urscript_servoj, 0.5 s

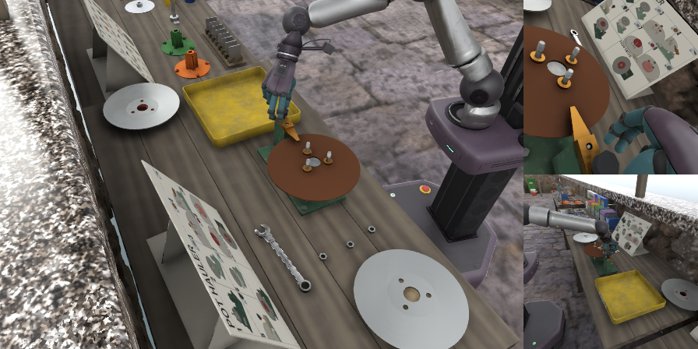R joints 39 43 43 69 5 59 -65, 645 -44 929, 0 0 -100, 60 80 0, 50, tips 15 13 124, 24 79 125, 3 78 125, -10 41 60, -22 40 54. Torso joints 536. Base. Camera 916 858 1674, -16 -66 -73, -98 22 1
servoj([0.6810, 0.7524, 0.7478, 1.1980, 0.0937, 1.0225, -1.1320])
rq_move(123)
set_thumb([0.015, 0.013, 0.124])
set_index([0.024, 0.079, 0.125])
set_middle([0.003, 0.078, 0.125])
set_ring([-0.010, 0.041, 0.060])
set_little([-0.022, 0.040, 0.054])
set_torso([0.536])
set_base([0.000, 0.000, 0.0000])

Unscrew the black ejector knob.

servoj([0.6784, 0.7377, 0.7485, 1.1790, 0.1003, 1.0327, -1.1119])
rq_move(133)
set_thumb([0.015, 0.016, 0.125])
set_index([0.023, 0.077, 0.125])
set_middle([0.006, 0.077, 0.125])
set_ring([-0.010, 0.041, 0.065])
set_little([-0.022, 0.039, 0.060])
set_base([0.000, 0.000, -0.0001])
